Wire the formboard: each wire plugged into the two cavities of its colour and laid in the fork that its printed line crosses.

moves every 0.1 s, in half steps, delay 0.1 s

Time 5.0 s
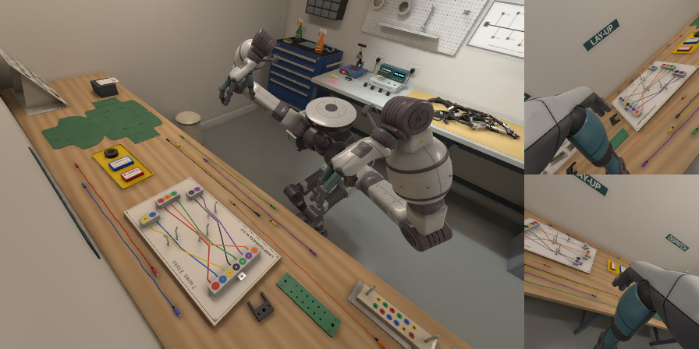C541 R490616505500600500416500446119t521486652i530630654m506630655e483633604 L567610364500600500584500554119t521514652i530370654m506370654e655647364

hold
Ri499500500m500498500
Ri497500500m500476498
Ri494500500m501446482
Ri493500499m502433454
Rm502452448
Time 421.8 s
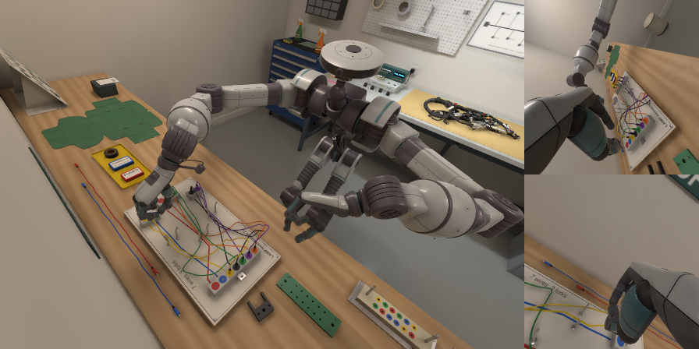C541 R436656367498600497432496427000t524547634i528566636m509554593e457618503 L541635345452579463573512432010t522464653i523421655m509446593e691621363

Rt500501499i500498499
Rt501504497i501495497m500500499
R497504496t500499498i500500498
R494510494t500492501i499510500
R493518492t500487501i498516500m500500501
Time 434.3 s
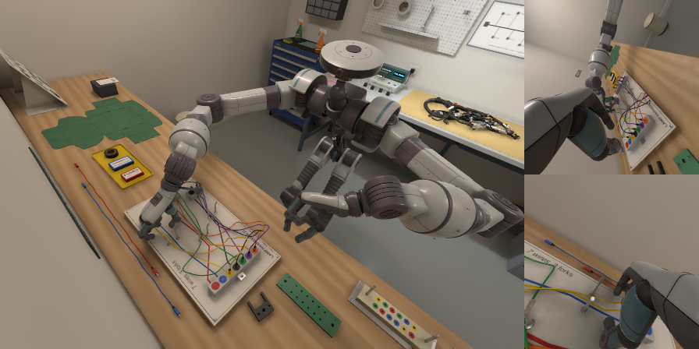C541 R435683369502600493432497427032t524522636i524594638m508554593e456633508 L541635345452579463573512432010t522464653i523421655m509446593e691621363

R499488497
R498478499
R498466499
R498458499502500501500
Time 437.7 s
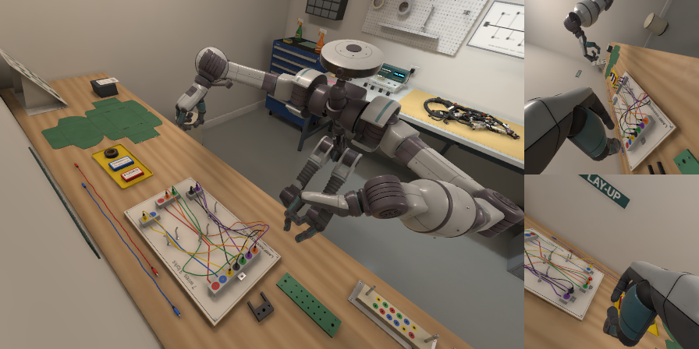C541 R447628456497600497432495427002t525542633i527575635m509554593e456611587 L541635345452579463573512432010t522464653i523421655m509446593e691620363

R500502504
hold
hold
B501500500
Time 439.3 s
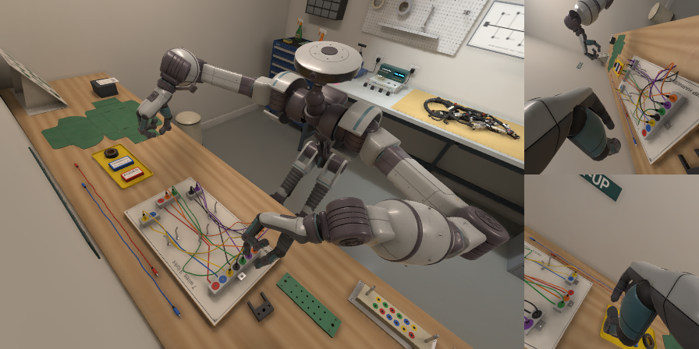C541 R420627438498600497432497427002t525542634i527575635m509554593e428611568 L515635326452579462573512433010t522464653i523421655m509446593e664620344

hold
hold
hold
hold
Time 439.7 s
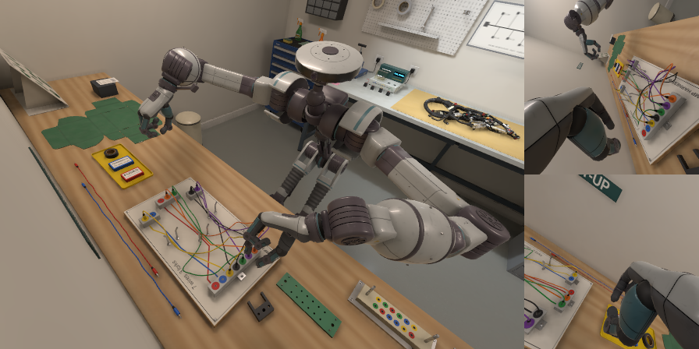C541 R420628437498600497432497427002t525542634i527575635m509554593e428611568 L514636325452579463573512433010t522464653i523421655m509446593e664620344

hold
hold
hold
L484502505
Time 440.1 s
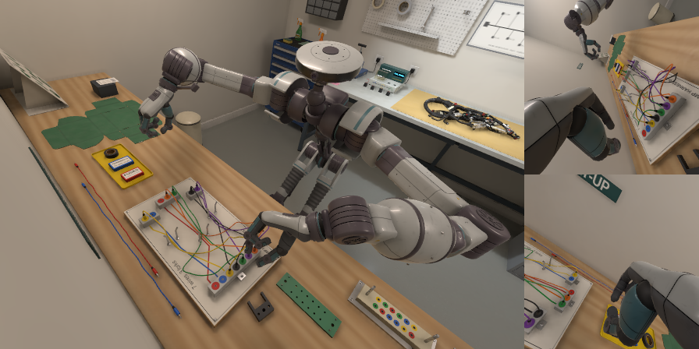C541 R420628437498600497432496427002t525542634i527575635m509554593e428611568 L514635325452579462573512433010t522464653i523421655m509446593e664620345

L464502512497500501500
L429504523496500500500
L401506533496500500500e413500472
L379510540493500501500e393496470
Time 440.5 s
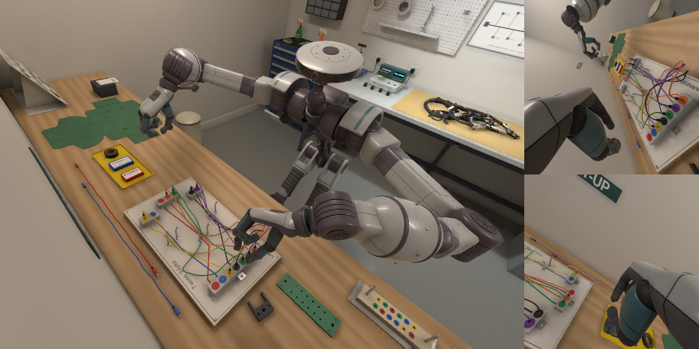C541 R420627437498600497432496427002t525542634i527575635m509554593e428611568 L501636330452579461573511432010t522464653i523421655m509446593e652621340

L371510542493500501500e383496474
L367510545493500501500e374498478
L367508545492498502500e370496485
L367510545492498502500e370496492
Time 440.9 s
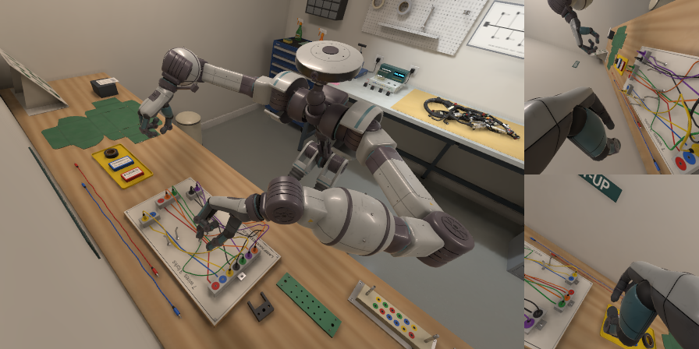C541 R420628437498600498432497427002t525542634i527575635m509554593e428611568 L474638338452577457573508432010t522464653i523421655m509446593e627620336

L367506545492500502500e371494499
L368510543492500502500e372496507
L368510543492500502500e370496515
L368516543492500502500e371498522
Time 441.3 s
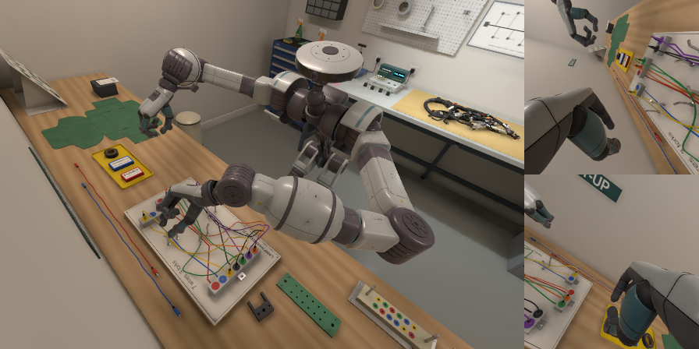C541 R420628437498600498432497427002t525542634i527575635m509554593e428611568 L447640347452574453573505432010t522464653i523421655m509446593e600619337

L371524542492500502500e374502528
L387554537492500502500
L406584532492498502500
L438614519
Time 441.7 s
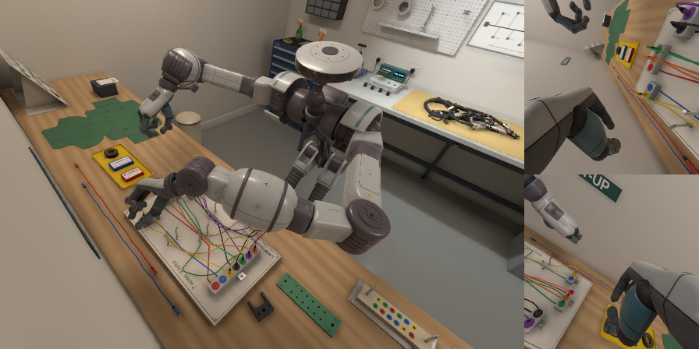C541 R420628438498600497432497427002t525542634i527575635m509554593e428611568 L423650355452572450574502432010t522464653i523421655m509446593e577623343

L468628510e476564515
L491620500e498560508
L501600498e506554506
L503570499e504538505
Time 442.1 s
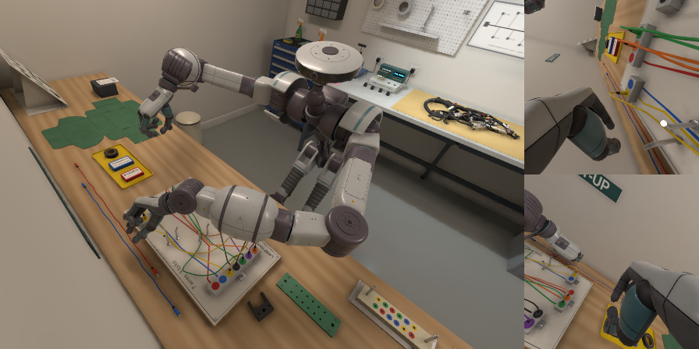C541 R420628437498600497432497427002t525542634i527575635m509554593e428611568 L419673356451571449574502433010t522464653i523421655m509446593e574634346

L502546501
L498520499
hold
hold
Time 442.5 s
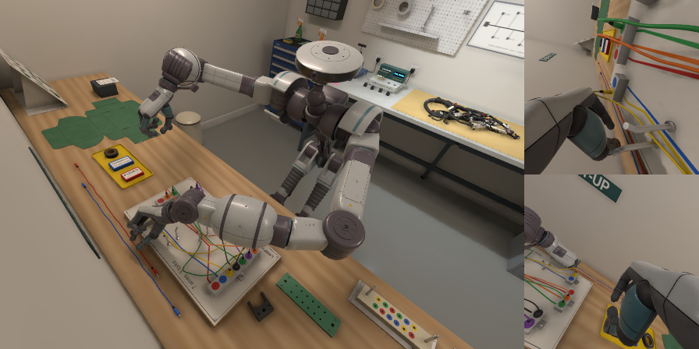C541 R420628437498600497432497427002t525542634i527575635m509554593e428611568 L419680356451571449574502432010t522464653i523421655m509446593e574638346

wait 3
L500504500
L500514500
L497524501
L497528501
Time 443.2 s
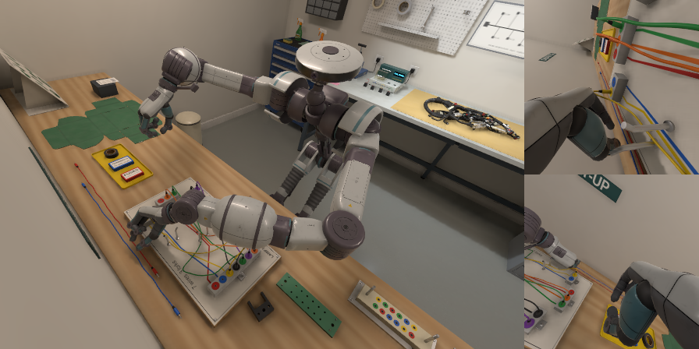C541 R420628437498600497432496427002t525542634i527575635m509554593e428611568 L419681356451571449574502433010t522464653i523421655m509446593e574639347

L496526500
L496526500
L497522501
L498516499
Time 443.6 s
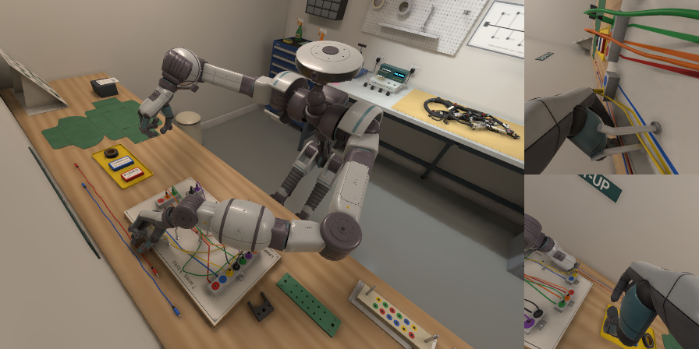C541 R420628437498600497432497427002t525542634i527575635m509554593e428611568 L418687356451571449574502432010t522464653i523421655m509446593e574642347

hold
L498506499
hold
Lt500499500
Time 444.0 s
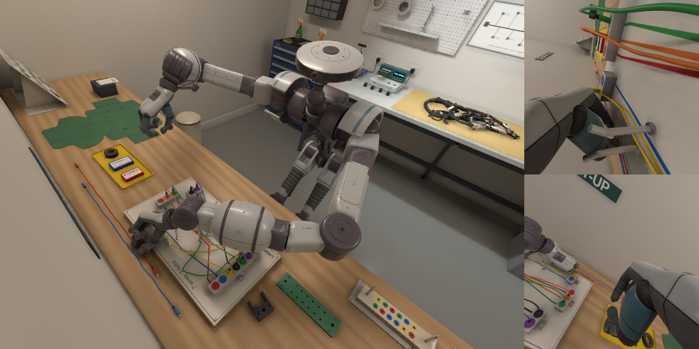C541 R420628438498600497432496427002t525542634i527575635m509554593e428611568 L418687356451571449574502432010t521464653i523421655m509446593e574642348

hold
hold
L503504504t501499500
L508504511
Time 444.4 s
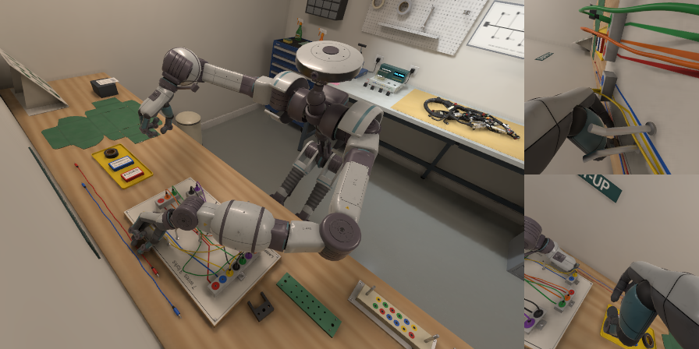C541 R420628437498600497432496427002t525542634i527575635m509554593e428611568 L418687356451571449574502432010t521463653i523421655m509446593e574642347

L511504517
L514504521
L512504520
hold
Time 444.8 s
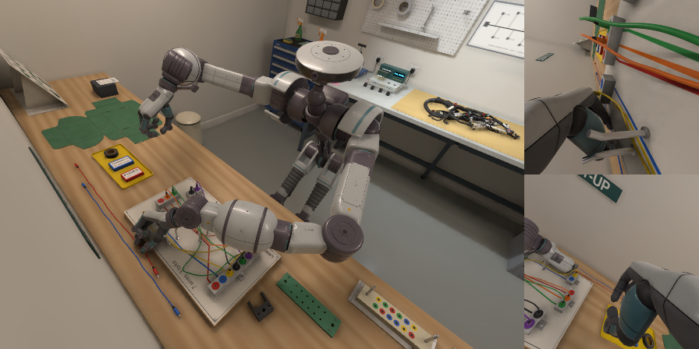C541 R420628437498600497432497427002t525542634i527575635m509554593e428611568 L421687358451571449574503433010t521463653i523421655m509446593e576643347

L502504513
Lt502499500i500499500
hold
hold
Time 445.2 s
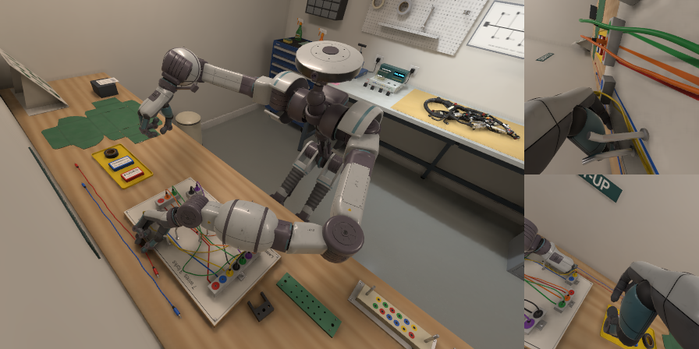C541 R420628437498600497432497427002t525542634i527575635m509554593e428611568 L421687358451571449574503433010t521463653i523421655m509446593e576643347

L499502511
L497498510
L496492507
L496484507
L496470507i500498500
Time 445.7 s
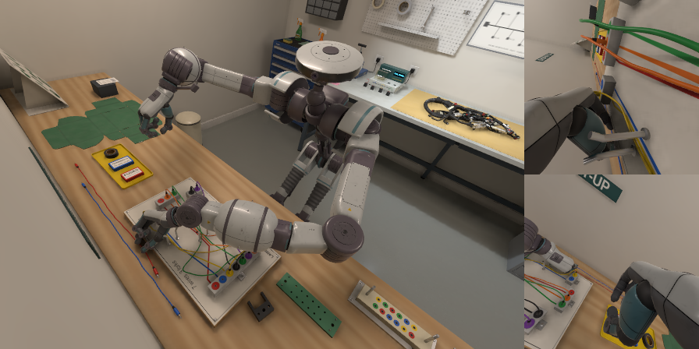C541 R420628437498600497432497427002t525542634i527575635m509554593e428611568 L421686358451571449574502433009t522463653i523422655m509446593e576642347

R500500500t500498499i500501500 L497452505t499500500
R499502486 L499422502
R497506467501500498500t500499500 L501392498e498442490
R496514432504500497500 L505372498e497426489
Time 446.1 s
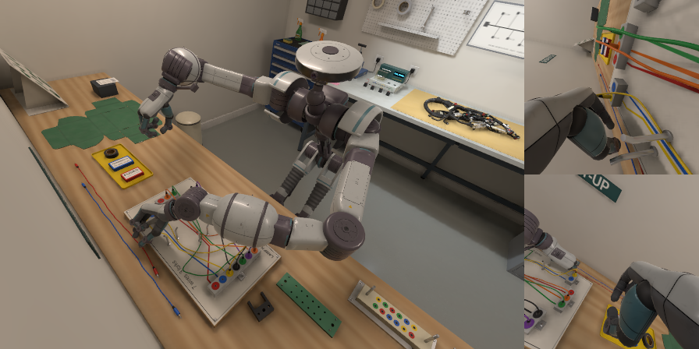C541 R420628436498600497432497427004t524540633i527576635m509554593e427611565 L420674359451570449574502432010t522463653i523420655m509446593e575635346

R493518403504500497500 L515368497i500501500e504424488
R491522380504500497500 L541378495503502499500e534436482
R489524372504502497500 L574396489505502498500e561448476
R491524368504502497500 L609430483505500498500e596470469
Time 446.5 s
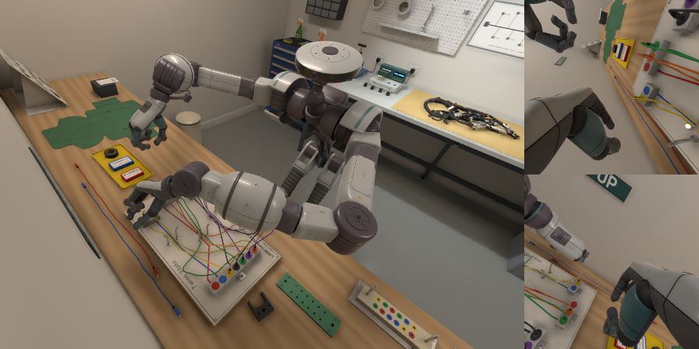C541 R418632416501600500432501427004t524541633i527576635m509554593e422611542 L426648358451571449573502432009t522463653i523421655m509446593e581621342

R492524366504500497500 L630460481505500498500e621490469
R492522366504500497500 L638482479507502499500e630500474
R490526366504500497500 L640492479508502498500e637502480
R489526367503502499500 L640498479508500498500e640504488
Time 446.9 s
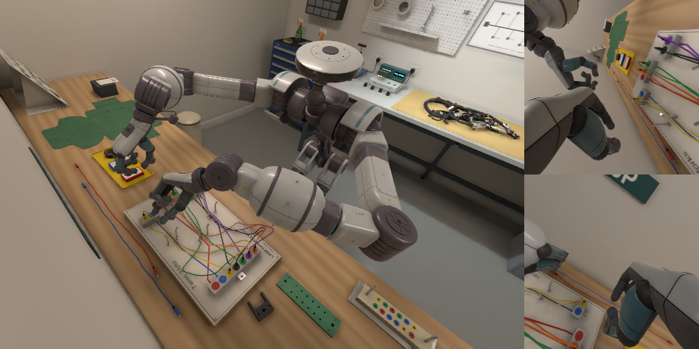C541 R416637389504600504432506427004t525541633i527576635m509554593e422611514 L452639355451573452573505432009t521463653i523421655m509446593e607620336

R488528369501502498500 L640494479508500498500e640504497
R491544377501500498500 L642496480508502498500e639502506
R491566389501500498500 L642494480508502498500e646498515
R494596418503500499500 L642496480508500498500e643496524
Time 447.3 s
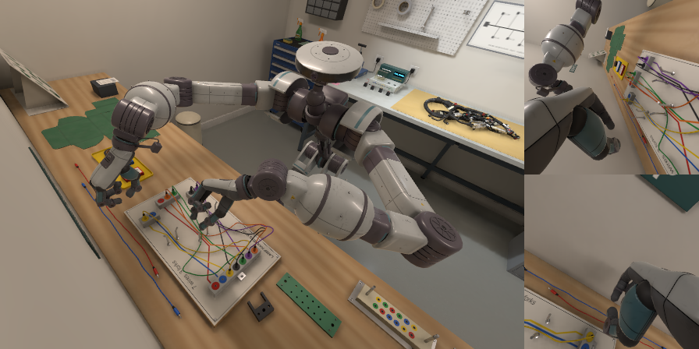C541 R414645363507600507432510428004t525541633i527576635m509554593e427613489 L481638351451575456572507431009t521463653i523421655m509446593e636620337

R494616447 L640494479508500498500e643498533
R494626477 L639494481e638496542
R497628494 L634496483506502497500e633496548
R498614504 L619494484508502498500e620492551
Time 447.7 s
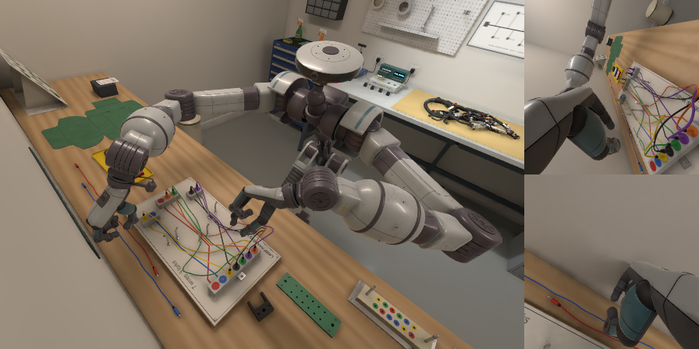C541 R413668353508599509432512428004t525541633i527576635m509554593e430624483 L510636347451577459572509432009t521463653i523421655m509446593e665619345

R499592502 L601496486
R500564500 L572498488
R500540500 L545502492504500497500
R500520500 L521504495
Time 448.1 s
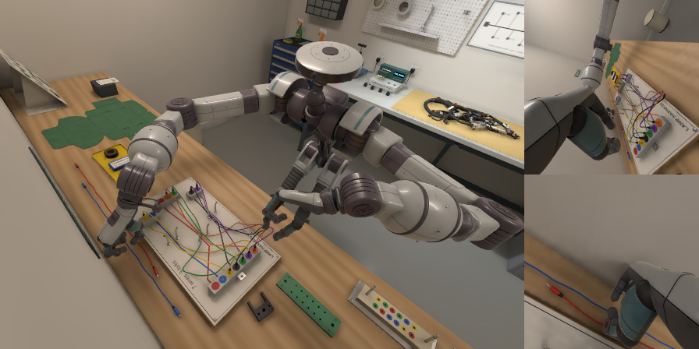C541 R413685353507599508432511428004t525541633i527576635m509554593e430631484 L528635345451578462572511431009t521463653i523421655m509446593e681618353

hold
L499500497
hold
R500498500
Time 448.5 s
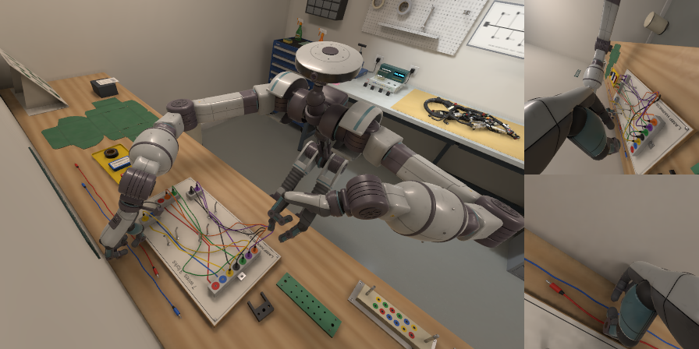C541 R413687353507599508432511428004t525541633i527576635m509554593e430631484 L530636344452579463572512431009t521463653i523421655m509446593e681618353

hold
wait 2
R497508501
R497520501500496500500
R496526503
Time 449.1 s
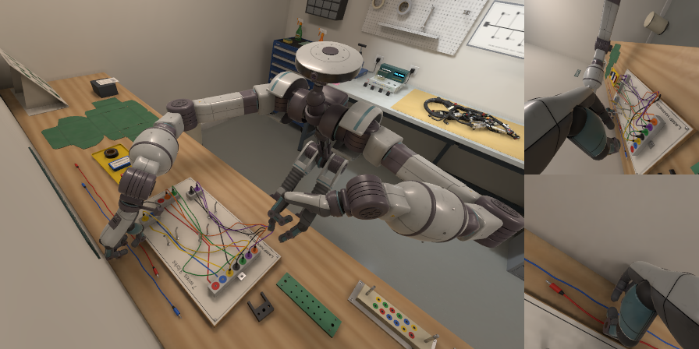C541 R413688353507599508432511428004t525541633i527576635m509554593e430632484 L530636344452580463572512432009t521463653i523421655m509446593e681618353

R497524501
R498518499
R500512500
R502510501i499501501
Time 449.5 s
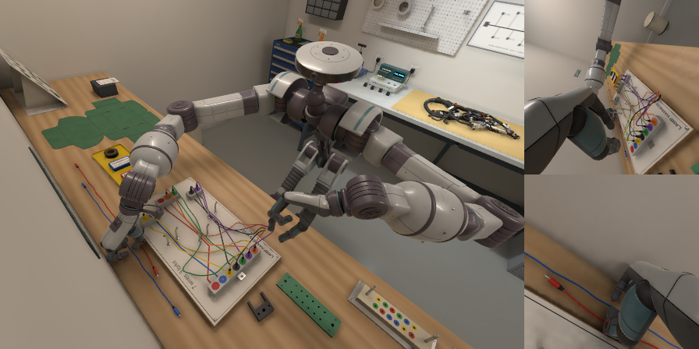C541 R412691353507599508433510427004t525541633i527575634m509554593e430634485 L530635344452579463572511432009t521463653i523421655m509446593e681618353

Ri499501502
hold
R500508500t499499500i499502502
Rt500504500i500499501
Rt500505500i500496501
R502508501
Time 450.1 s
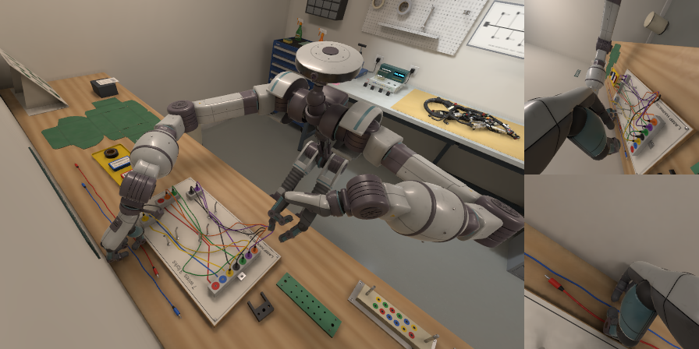C541 R412691353507600507433510427002t524542633i527575634m509554593e430634485 L530636344452579463572512432009t521463653i523421655m509446593e681618353

Rt500504500i500496501
Rt500503500i501496501
Rt500503500
Rt500503500i501496501
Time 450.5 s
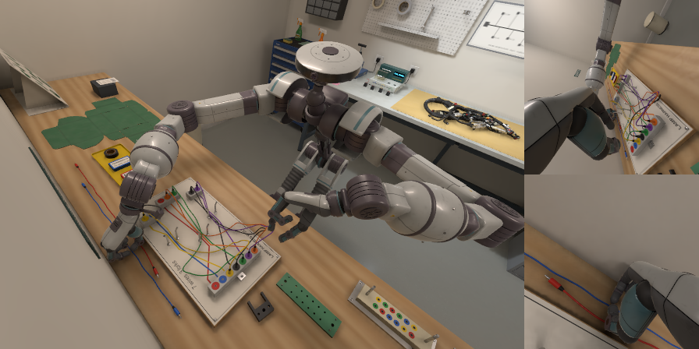C541 R412691353507600507433510427000t524547633i528569635m509554593e430634485 L530636344452580463572512432009t521463653i523421655m509446593e681618353

R500506500t500504500i500496501
Rt500504497i500496498m500500498
R502508501t502512493i502489494m500500496
Rt503519488i503483489
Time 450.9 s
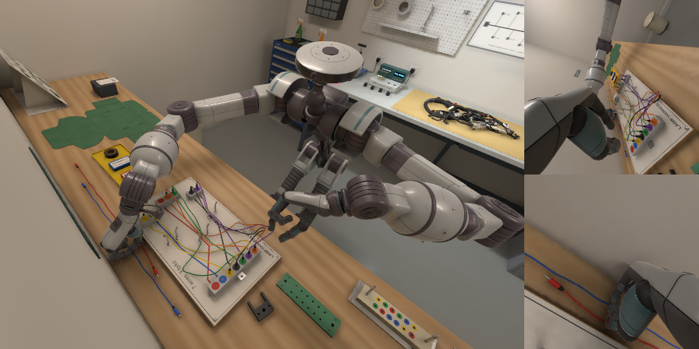C541 R412691353507599507433510427000t524550633i528566635m509554592e430634485 L530636344452580463572512432009t521463653i523421655m509446593e681618353

Rt504522487i504481487m500500496
Rt503521487m500500496
Ri503481487m500500496
Rm500500496
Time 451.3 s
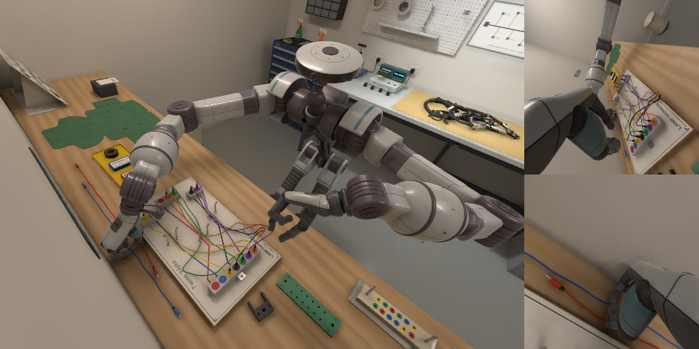C541 R413691353507599507433510426000t524551633i528566635m509555587e430634485 L530636344452579463572512432009t521463653i523421655m509446593e681618353

Rm500500496
Rm500500496
R500500500500500500500m500500496
R499494502
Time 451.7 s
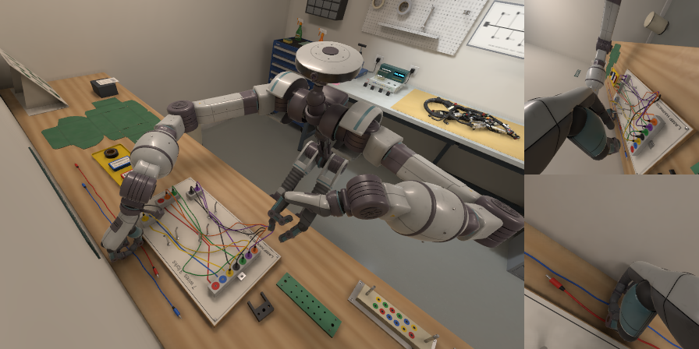C541 R413691353507599507433510426000t524551633i528566635m509555582e430634485 L530636344452579463572512432009t521463653i523421655m509446593e681618353

R501482503i504480487m500501498
R504458505t504521487m500501498
R510432503499500502500t504522486
R517410498494500506500 L502500501
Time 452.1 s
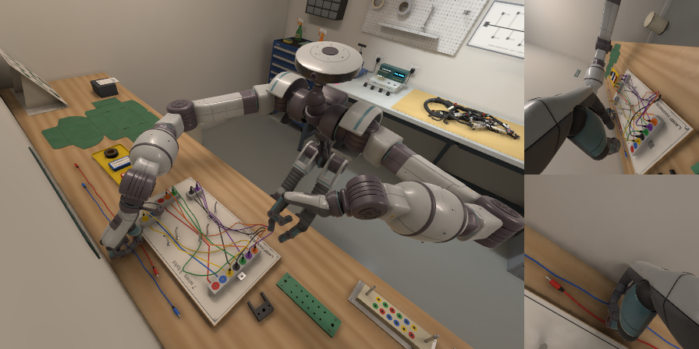C541 R413686354507600507433510427000t524550634i528565635m509556579e429630486 L530636344452580463572512432009t521463653i523421655m509446593e681618353

R523396492491500509500i505480486
R530384486487500511500
R533372481484500514500
R536368479482500517500
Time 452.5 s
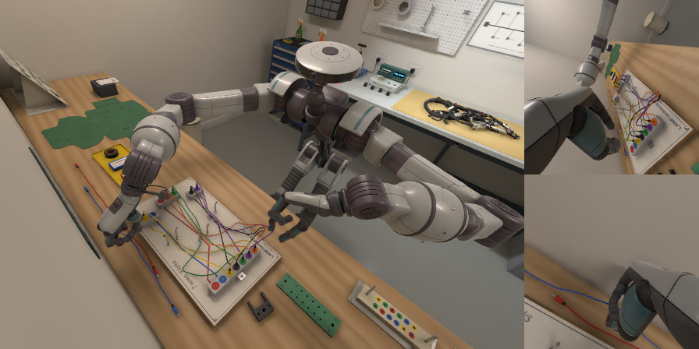C541 R418663351500600499433499426000t524551634i528565635m509556578e428621487 L530636344452580463572512432009t521463653i523421655m509446593e681618353

R537366477482500517500
R538368475482500517500
R536368476482500517500
R534368479482500517500
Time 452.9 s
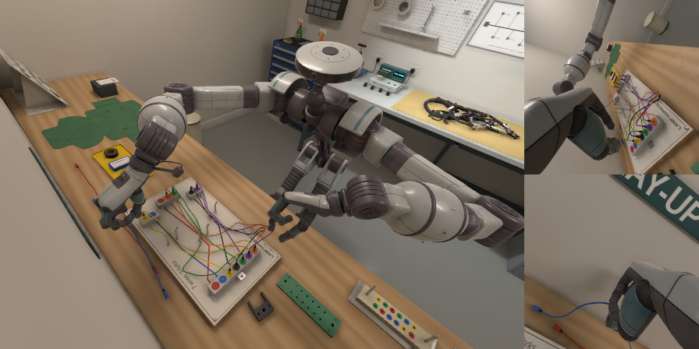C541 R425636346487598486434481428000t524551634i528565635m509556578e429610485 L530636344452580463572512432009t521463653i523421655m509446593e681618353

R529366484482500517500
R507370504482500517500
R479378527483500516500
R442402558488500510500
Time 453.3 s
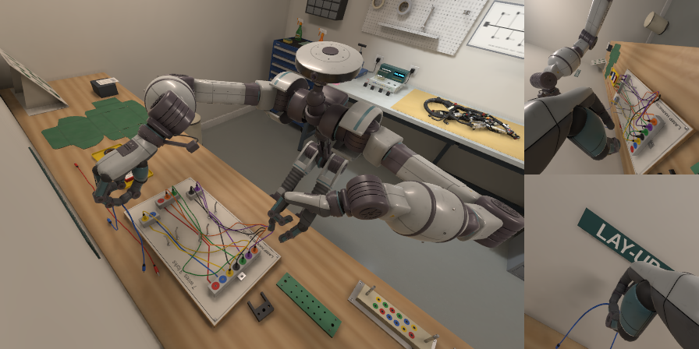C541 R428608344475593474437464431000t524551634i528565635m509556578e430599486 L530636344452580463572512432009t521463653i523421655m509446593e681618353

R420430578493500505500
R403458589
R400470590
R407476584
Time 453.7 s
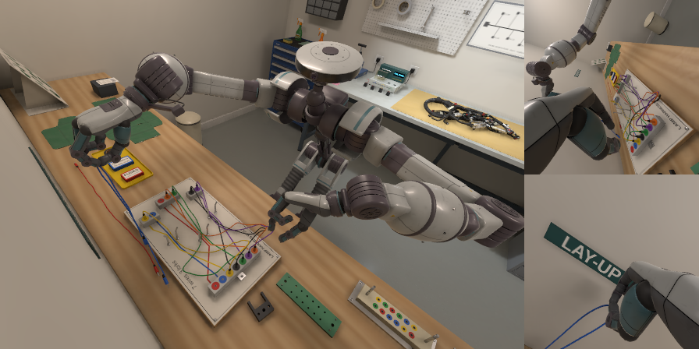C541 R411594360471591469438458433000t524550634i528565635m509556578e425598504 L530636344452579463572512431009t521463653i523421655m509446593e681618353

R418480577
R435484563
R447488549
R462492532
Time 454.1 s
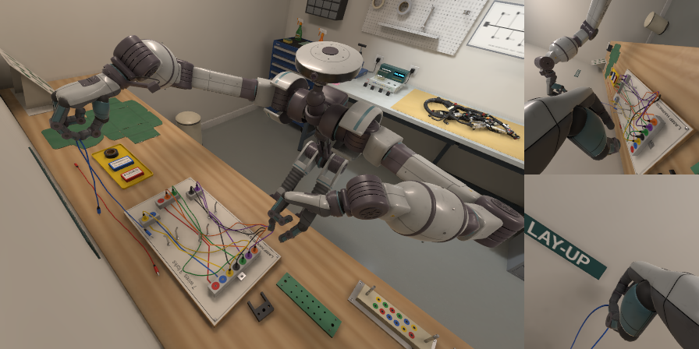C541 R396590375472591469439458433000t524550634i528565635m509556578e423599516 L530636344452579463572512432009t521463653i523421655m509446593e681618353

R476496519
R488498510
hold
hold
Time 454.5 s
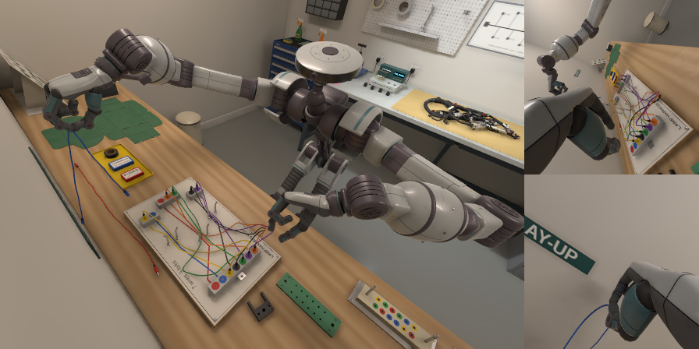C541 R391589378472591469439458433000t524550634i528565635m509556578e423599519 L530636344452580463572512432009t521463653i523421655m509446593e681618353

hold
hold
hold
hold
